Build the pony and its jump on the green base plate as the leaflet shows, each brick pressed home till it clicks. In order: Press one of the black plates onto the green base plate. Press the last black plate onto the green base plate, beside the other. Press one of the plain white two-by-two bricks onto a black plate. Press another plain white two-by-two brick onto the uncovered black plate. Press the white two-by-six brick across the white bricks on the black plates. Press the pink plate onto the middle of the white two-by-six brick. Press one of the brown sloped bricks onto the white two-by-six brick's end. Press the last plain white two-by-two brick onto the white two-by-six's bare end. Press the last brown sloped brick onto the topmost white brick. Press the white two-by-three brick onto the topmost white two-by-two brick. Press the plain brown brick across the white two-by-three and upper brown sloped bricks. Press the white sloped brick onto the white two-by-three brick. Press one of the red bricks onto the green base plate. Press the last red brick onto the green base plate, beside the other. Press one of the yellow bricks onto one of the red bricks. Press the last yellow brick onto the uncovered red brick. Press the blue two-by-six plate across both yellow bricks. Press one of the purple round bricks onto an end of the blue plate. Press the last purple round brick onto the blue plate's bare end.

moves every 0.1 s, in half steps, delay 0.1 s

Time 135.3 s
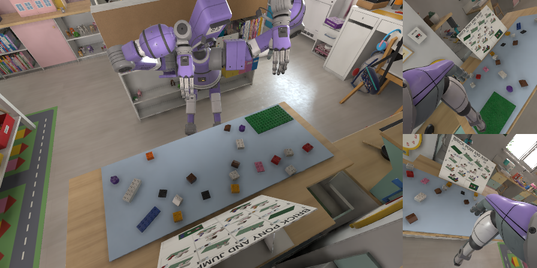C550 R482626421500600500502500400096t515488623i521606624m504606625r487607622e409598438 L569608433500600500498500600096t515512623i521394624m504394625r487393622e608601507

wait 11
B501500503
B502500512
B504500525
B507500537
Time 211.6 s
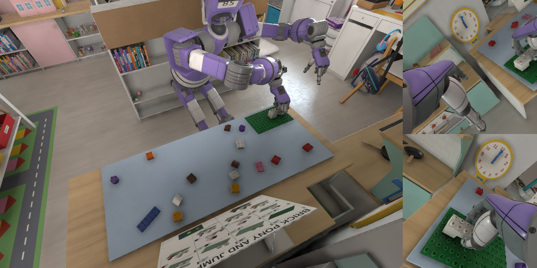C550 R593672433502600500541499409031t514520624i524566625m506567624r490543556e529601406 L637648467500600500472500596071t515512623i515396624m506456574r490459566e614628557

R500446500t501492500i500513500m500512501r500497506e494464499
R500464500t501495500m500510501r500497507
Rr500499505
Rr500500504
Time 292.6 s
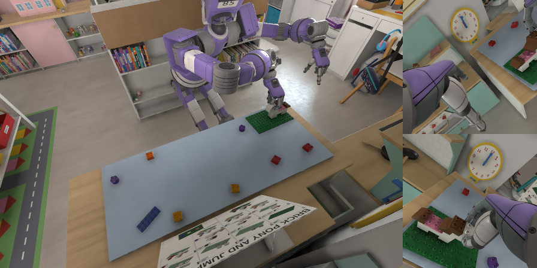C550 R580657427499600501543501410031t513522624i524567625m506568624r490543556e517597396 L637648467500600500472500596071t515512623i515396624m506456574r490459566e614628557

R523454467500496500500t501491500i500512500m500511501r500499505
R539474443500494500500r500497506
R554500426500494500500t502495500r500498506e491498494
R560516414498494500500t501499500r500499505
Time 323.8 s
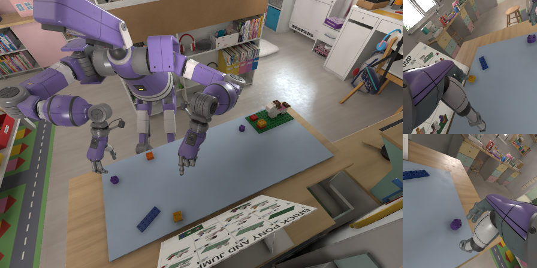C550 R395666350501600499468499405051t514514624i523580626m507580625r490540566e329602377 L483648342500600500546500589071t515512623i515396624m506456574r490459566e527628423

E653500
E650500
E638500
E616500
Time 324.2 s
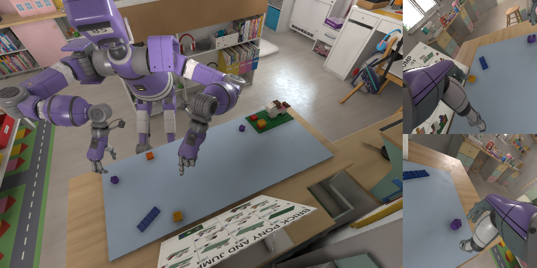C550 R395666350501600499468499405051t514514624i523580626m507580625r490540566e329602377 L483648342500600500546500589071t515512623i515396624m506456574r490459566e527628423

E586500
E552500
hold
hold
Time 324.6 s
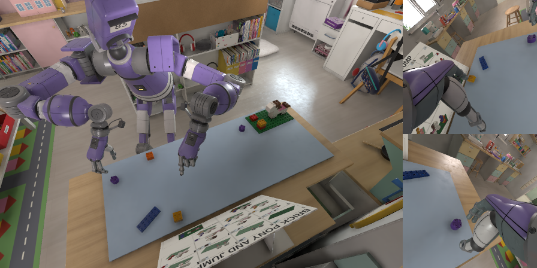C550 R395666350501600499468499405051t514514624i523580626m507580625r490540566e329602377 L483648342500600500546500589071t515512623i515396624m506456574r490459566e527628423

hold
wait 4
Li501498499m500500503
Li504498500m499496520
Li506497500m499475542
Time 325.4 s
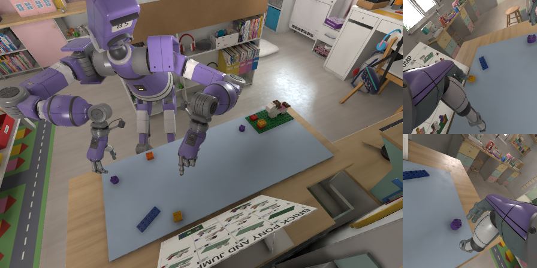C550 R395666350501600499468499405051t514514624i523580626m507580625r490540566e329602377 L483648342500600500546500589070t515512623i516397625m506456577r490459566e527628423

Li507497499m500451544
Lm501444528
Lm501468509
Lm501482500
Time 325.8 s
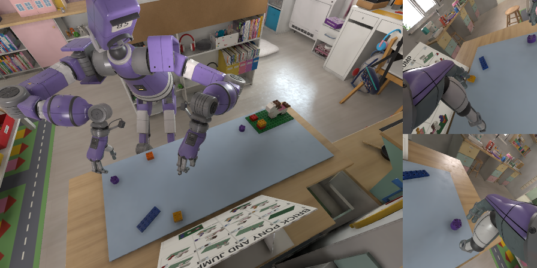C550 R395666350501600499468499405051t514514624i523580626m507580625r490540566e329602377 L483648342500600500546500589096t515512623i523395624m506404626r490459566e527628423

hold
R500498500 Lt500498500i500506501m500501499
R494484497 L498490493500494500500t500493502i500513502m500511500
R484466491 L495482485500488500500t500488501i500516501m500512500
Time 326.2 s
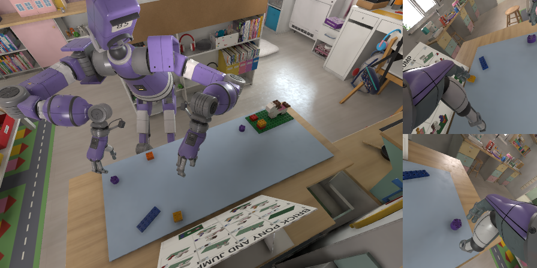C550 R395665350501600499468499405051t514514624i523580626m507580625r490540566e328601377 L483648341500600500545500589096t515511623i524398625m506398625r490459566e527628422

R461458480 L491490478500478500500t500485501i500513500m500512500
R439456468 L491506475500468500500i500511500m500512500
R422456460e435474540 L491512475500464500500t500490500i500505500m500512500
R415458456501500501500e434476548 L491514475500464500500t500490500i500505500m500505500
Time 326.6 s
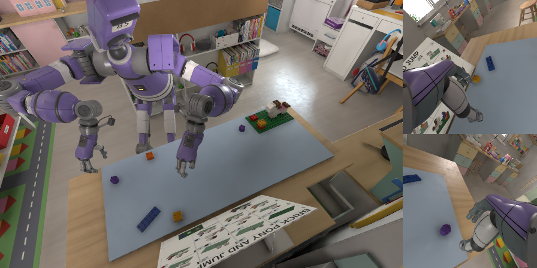C550 R385656344501600499468499405051t514514624i523580626m507580625r490540566e317596384 L481647337500600500527500596065t515495625i524416625m506414625r490459566e524631416

R415458456e439484547 L492514476499462499500t500496500i500504500m500504500
R419462457e448490544 L494516478499462499500t500497500
R428470463e459492538 L494514478500464500500i500501500
R439482468 L492514479500464500500t500491499i500505500m500505499r500500498
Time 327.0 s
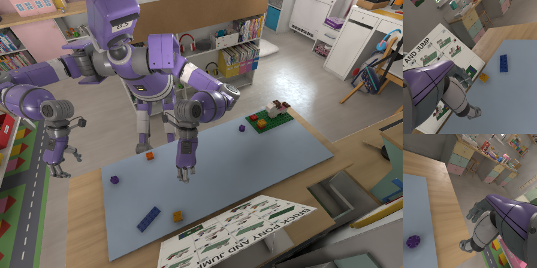C550 R367647335500600500468500405051t514514624i523580626m507580625r490540566e306594393 L479651331500600500499500600054t515489625i524420625m506419625r490459566e519635410

R460502479 L494514480500464500500t500498500i500501500m500501500r500501500
R478516488 L494514480501462499500i500499500
R493516496 L494514480500464497500r500500501
L494514480499464499500m500499500
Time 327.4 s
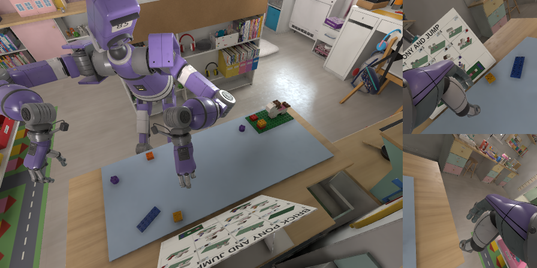C550 R359648331500600500468500405051t514514624i523580626m507580625r490540566e303595396 L478654327500600500471500596049t515485625i524421625m506421625r490460566e513638403

L494514480500464500500
L494514480500462500500
L494514480500462500500
L494514480500462500500
